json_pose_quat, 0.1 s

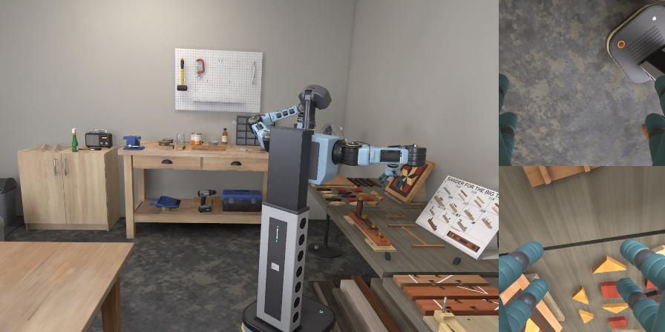R 521 -287 159, 25 8 -96, -52 85 -7, 60, tips 18 -38 131, 19 38 131, -19 39 131, -19 -38 131. L 388 246 353, 0 0 -100, -65 -76 0, 112, tips 18 66 131, 19 -66 131, -19 -66 131, -19 66 131. Base. Camera -1463 -896 660, 75 63 -21, 65 -76 4
{"right": {"position": [0.521, -0.287, 0.159], "rotation": [0.134, -0.272, 0.953, 0.002], "gripper": 0.060, "thumb": [0.018, -0.038, 0.131], "index": [0.019, 0.038, 0.131], "middle": [-0.019, 0.039, 0.131], "ring": [-0.019, -0.038, 0.131]}, "left": {"position": [0.388, 0.246, 0.353], "rotation": [0.001, -0.937, 0.349, 0.000], "gripper": 0.112, "thumb": [0.018, 0.066, 0.131], "index": [0.019, -0.066, 0.131], "middle": [-0.019, -0.066, 0.131], "ring": [-0.019, 0.066, 0.131]}, "base": [0.000, 0.000, 0.000]}

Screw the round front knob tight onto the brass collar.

{"right": {"position": [0.572, -0.359, 0.142], "rotation": [0.209, -0.057, 0.976, -0.030], "thumb": [0.018, -0.039, 0.131], "ring": [-0.019, -0.039, 0.131]}, "left": {"gripper": 0.111}}
